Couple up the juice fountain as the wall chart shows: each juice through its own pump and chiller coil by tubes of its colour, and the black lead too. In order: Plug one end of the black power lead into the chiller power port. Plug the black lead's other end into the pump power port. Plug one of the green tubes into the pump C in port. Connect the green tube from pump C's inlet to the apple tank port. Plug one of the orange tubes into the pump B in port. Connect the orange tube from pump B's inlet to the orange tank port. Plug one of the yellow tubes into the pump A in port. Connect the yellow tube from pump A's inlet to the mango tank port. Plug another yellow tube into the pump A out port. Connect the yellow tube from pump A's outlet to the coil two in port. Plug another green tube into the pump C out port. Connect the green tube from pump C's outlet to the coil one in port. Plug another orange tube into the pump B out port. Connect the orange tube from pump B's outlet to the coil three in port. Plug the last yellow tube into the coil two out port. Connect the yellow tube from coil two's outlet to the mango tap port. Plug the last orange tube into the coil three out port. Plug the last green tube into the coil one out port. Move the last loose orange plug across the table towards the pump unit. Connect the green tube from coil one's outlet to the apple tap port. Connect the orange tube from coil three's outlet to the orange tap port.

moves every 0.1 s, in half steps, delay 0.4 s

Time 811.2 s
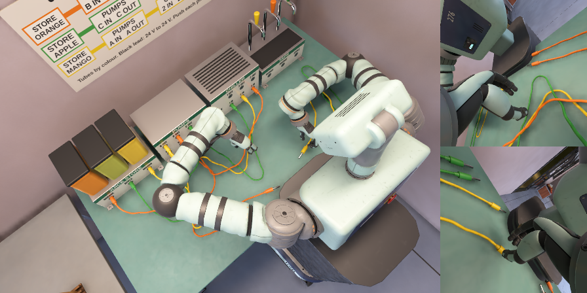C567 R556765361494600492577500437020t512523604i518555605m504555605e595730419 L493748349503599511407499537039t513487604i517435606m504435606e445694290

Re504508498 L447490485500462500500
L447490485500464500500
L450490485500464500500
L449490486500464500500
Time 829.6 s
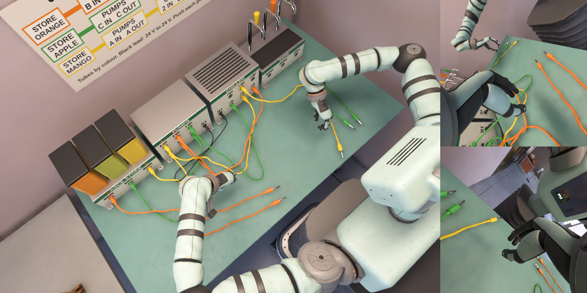C567 R566751375491600495543499410019t513523604i518555605m504555605e627700400 L482744317493599509419500442025t513480605i517442606m504442606e467687229

R518488525500536500500 L597518537501512498500t500496499i500503499m500502499
R518488525500536500500 L597516537501514498500t500502501i500498501m499500500
R517490527500536500500 L596516535500514500500m500500501e505514590
R517490527500538503500 L596516535500512500500m500500501e513510594
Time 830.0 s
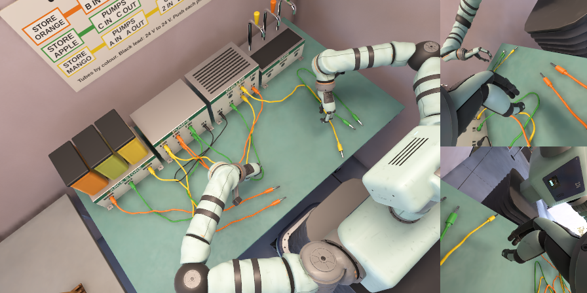C567 R570749382490599498516499401019t513523604i518555605m504555605e638698400 L503748325494599510413500450017t513475604i517447605m504444605e465689242

R519488527500536503500 L596516538501512498500e522514596
R519486527500536500500 L596514538501514498500
R518488525500536500500 L596516535501514498500
R516490524500536500500 L597516536501512498500
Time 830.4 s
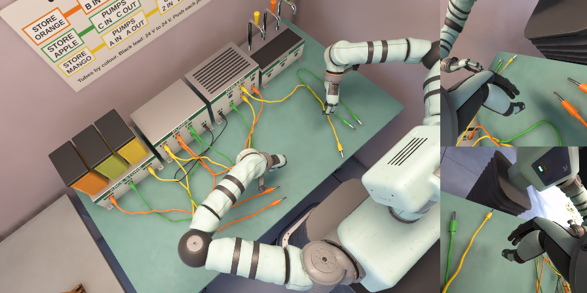C567 R574747388489599501488499401019t513523604i518555605m504555605e647696398 L525753334495599510409500460018t513476605i517446605m503445605e465693261

R517488527502536501500 L596518538501512498500
R517488527502538501500 L594518537501512498500
R516488524500536500500 L594516537500512500500
R516488524500536500500 L594516537500512500500
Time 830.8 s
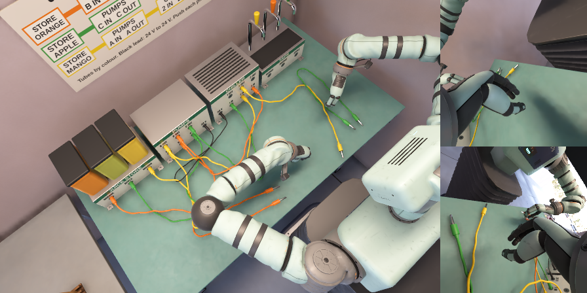C567 R578745395489599504460499408019t513523604i518555605m504555605e656693395 L547757343497599510405500469019t513476605i517445606m503445606e471697283

R516490524502534501500 L593516535503512500500
R512490517502526501500 L587514533504512498500
R507490511500518500500 L577514530501510498500
R505494504500510500500 L553512521501508498500
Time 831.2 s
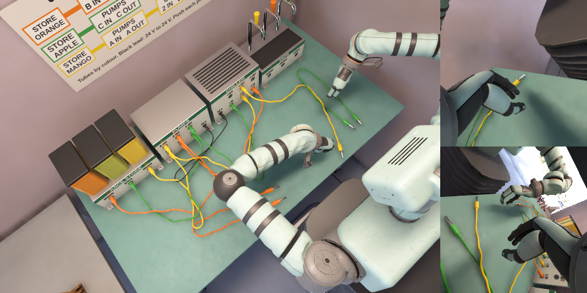C567 R581743401491599507436499423019t513523604i518555605m504555605e664690391 L568762351498600509402500479019t513476605i517445606m503445606e485701302

L529508511
L512504505
hold
hold
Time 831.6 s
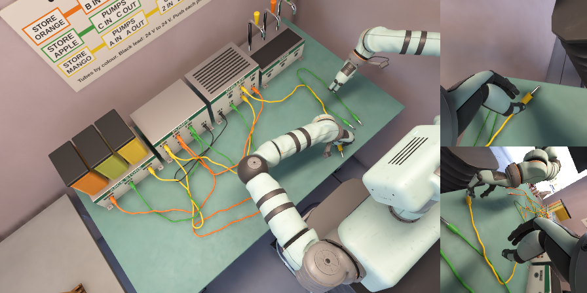C567 R584742406492599508423499436019t513523604i518555605m504555605e668687388 L587766358499600509401500488019t513476605i517445606m503445606e502707315

hold
hold
hold
R497496495 L497498497
hold
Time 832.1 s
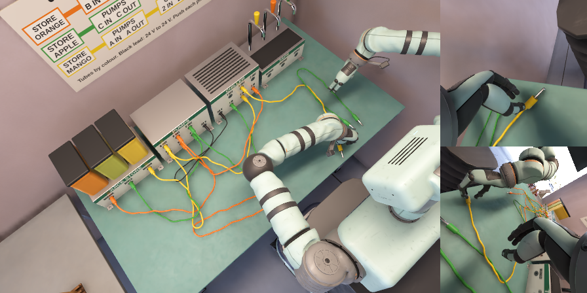C567 R584742406492599509422499437019t513523604i518555605m504555605e669687388 L589767360500599510401501488019t513476605i517445606m503445606e506709317

L498496496
hold
hold
L500506497e503500503
L500518497500502500500
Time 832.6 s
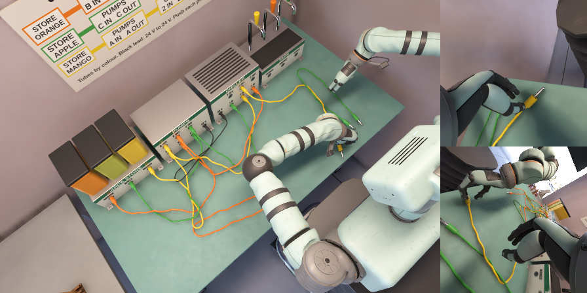C567 R584742405492599509422499437019t513523604i518555605m504555605e668687388 L589767360500599510401501488019t513476605i517445606m503445606e506709317

L501528496
L501532496
L500528497
L500516497
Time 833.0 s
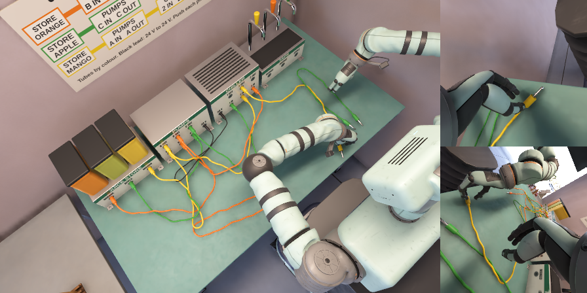C567 R584742405492599509423499437019t513523604i518555605m504555605e668687388 L589768360500599510401501489019t513476605i517445606m503445606e506708317

L500506497
hold
hold
Lt500494500i500505500m500505500
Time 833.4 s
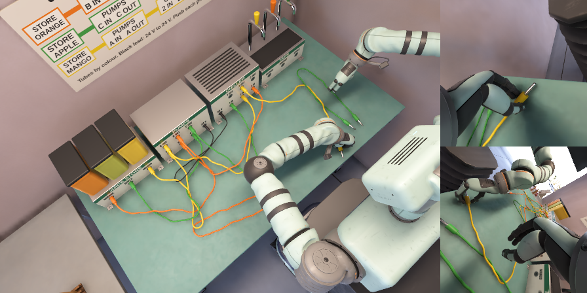C567 R584742405492599509423499437019t513523604i518555605m504555605e668687388 L589775359500600510401501489019t513476605i517445606m503445606e507713316

Lm500506500
Lt500493500i500506500m500506500
Lt500499499i500507499m500501499
Lt501493497i500505498m500503498
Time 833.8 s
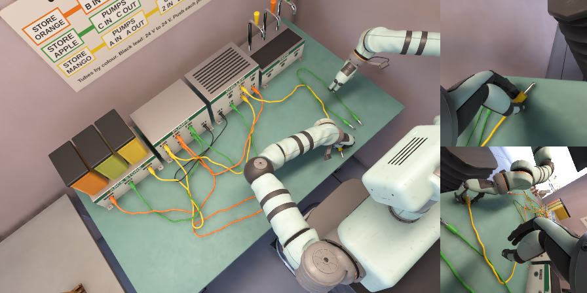C567 R584742405492599509423499437019t513523604i518555605m504555605e668687388 L589775359500600510401501489019t513476605i517445606m503445606e507714316

Lt501485495i500509497m500505498
Lt502478492i500512495m500507497
hold
Li499513495
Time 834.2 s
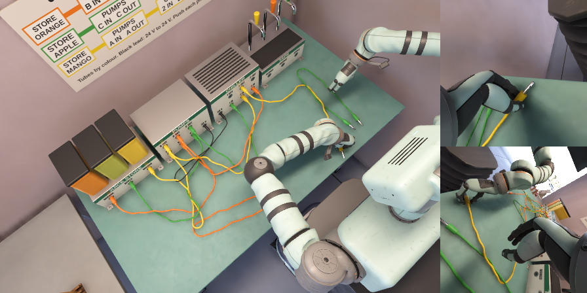C567 R584742405492599509423499437019t513523604i518555605m504555605e668687388 L589775359500600510401501489012t513474605i517449606m503449606e507714316

hold
hold
hold
L498494499
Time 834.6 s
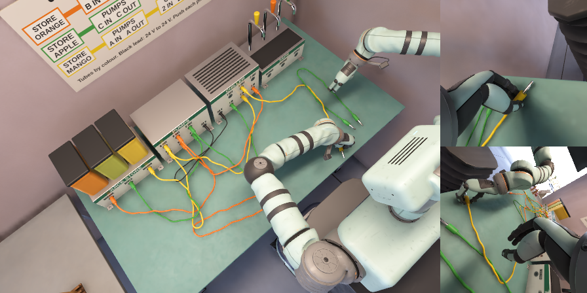C567 R584742405492599509423499437019t513523604i518555605m504555605e668687388 L589775359500600510401501489010t513472604i518450606m503450605e507714316

L498482499
L494474501502508501500
L486474501502520501500
L477478502500530500500
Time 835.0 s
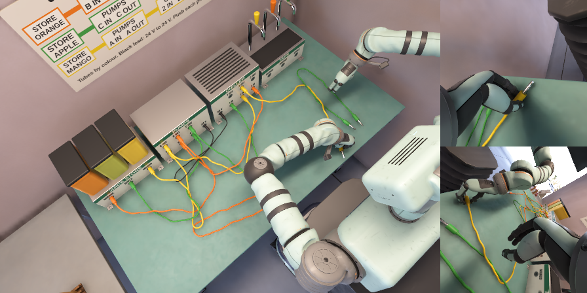C567 R584742405492599509423499437019t513523604i518555605m504555605e668687388 L589775359500600510401501489010t513472604i518450606m503450605e507714316

L475488502498534499500
L473496504500536500500
L473496504500536500500
L475496502499536502500
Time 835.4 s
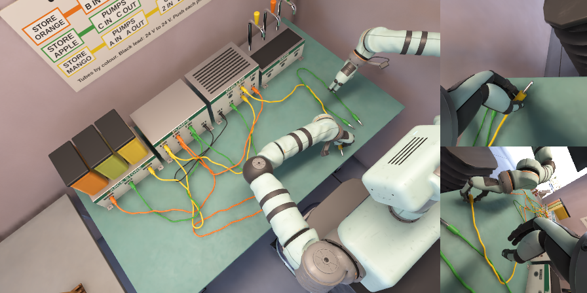C567 R584742405492599509423499437019t513523604i518555605m504555605e668687388 L587771360501599511400501500010t513472604i518450605m503450605e506713316

L476498504500536503500
L475498505500536500500
L473498504500536500500
L473498504502534501500
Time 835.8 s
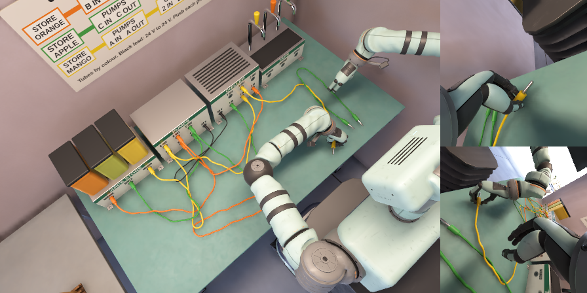C567 R584742405492599509423499437019t513523604i518555605m504555605e668687388 L581770361504599509404501527010t513472604i518450605m503450605e506716316

L475496502502534501500
L475496502499536502500
L475498505499536502500
L475498505502536501500
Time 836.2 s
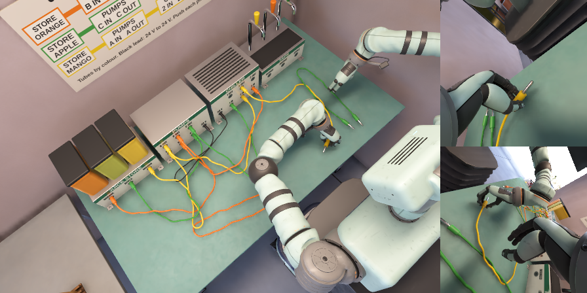C567 R584742405492599509423499437019t513523604i518555605m504555605e668687388 L575770363506599508415501553010t513472604i518450605m503450605e510717317

L475498502502536501500
L475498502502534501500
L476496504502536501500
L473496504499536502500
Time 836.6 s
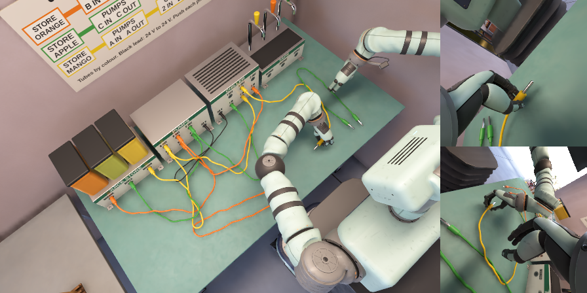C567 R584742405492599509423499437019t513523604i518555605m504555605e668687388 L570770364508599506433501574010t513472604i518450605m503450605e515716319

L473498504499536502500
L477502502502532501500
L482514500502526501500
L487522500502518501500
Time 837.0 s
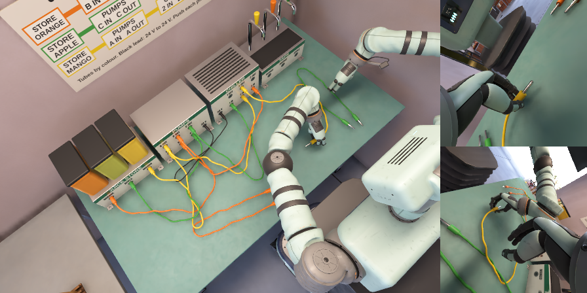C567 R584742405492599509423499437019t513523604i518555605m504555605e668687388 L565770365510599504453501588010t513472604i518450606m503450605e521715321

L496522499
L498514499500502503500
L500504497
hold
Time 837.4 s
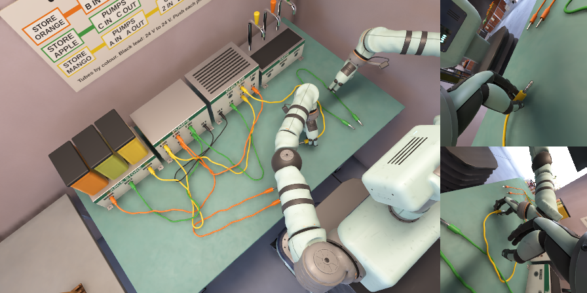C567 R584742405492599509423499437019t513523604i518555605m504555605e668687388 L559773366511599501478501597009t513472604i518450606m503450605e528715323

hold
Lt501487496i499508497m501504498
Lt500497499i500502499m500501499
Lt500501500i500499500m500499500
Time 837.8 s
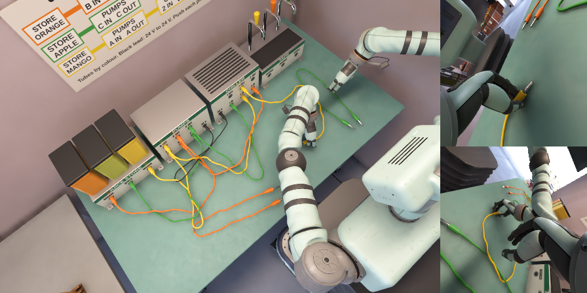C567 R584742405492599509423499437019t513523604i518555605m504555605e668687388 L559775366510600501480501598009t513472604i518450605m503450605e531717323

Lt500501500i500499500m500498500
Lt500502500i500498500m500498500
Lt500502500i500497500m500497500
Lt500507500i500493500m500493500
Lt500514499i500486499m500489500
